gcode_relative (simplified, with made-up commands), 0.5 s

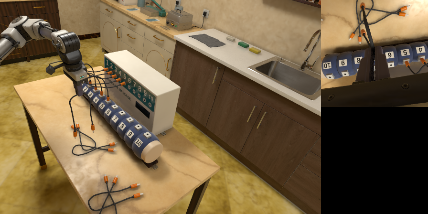R 604 -165 1114, 10 2 -99, -7 100 1, 5. Base. Camera 281 -960 1687, 58 56 -59, 75 -64 13

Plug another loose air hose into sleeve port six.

G91 G1 X0.0 Y-0.2 Z1.7 A0.0 B0.0 C0.0 S0.0
